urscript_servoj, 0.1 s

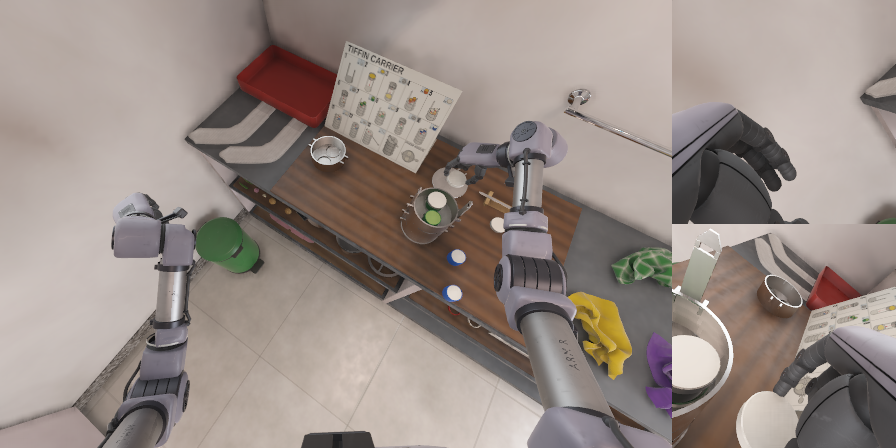R joints 42 23 58 52 -86 -64, 622 -387 185, 1 1 -100, 58 81 2, 33, tips 15 13 124, 23 78 126, 5 44 64, -12 42 57, -28 39 52. L joints 3 21 110 -16 -76 47, 499 460 235, 19 17 -97, -71 -65 -26, 32, tips 15 -23 124, 23 -71 125, 5 -71 125, -13 -71 121, -33 -71 109. Torso joints 569. Base. Camera 216 -2 856, 36 -1 -93, -3 -100 0
servoj([0.7366, 0.4015, 1.0109, 0.9042, -1.4946, -1.1253]) # right
rq_move(167) # right
set_thumb([0.015, 0.013, 0.124]) # right
set_index([0.023, 0.078, 0.126]) # right
set_middle([0.005, 0.044, 0.064]) # right
set_ring([-0.012, 0.042, 0.057]) # right
set_little([-0.028, 0.039, 0.052]) # right
servoj([0.0589, 0.3648, 1.9152, -0.2764, -1.3282, 0.8231]) # left
rq_move(169) # left
set_thumb([0.015, -0.023, 0.124]) # left
set_index([0.023, -0.071, 0.125]) # left
set_middle([0.005, -0.071, 0.125]) # left
set_ring([-0.013, -0.071, 0.121]) # left
set_little([-0.033, -0.071, 0.109]) # left
set_torso([0.569])
set_base([0.000, 0.000, 0.0000])

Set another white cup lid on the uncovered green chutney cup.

servoj([0.8126, 0.3640, 0.9457, 0.8938, -1.5898, -1.2474]) # right
rq_move(207) # right
set_thumb([0.016, 0.020, 0.124]) # right
set_index([0.023, 0.071, 0.125]) # right
set_middle([0.005, 0.045, 0.064]) # right
set_little([-0.027, 0.039, 0.052]) # right
servoj([0.0576, 0.3662, 1.9165, -0.2743, -1.3288, 0.8238]) # left
rq_move(170) # left
set_middle([0.005, -0.070, 0.125]) # left
set_little([-0.033, -0.072, 0.109]) # left
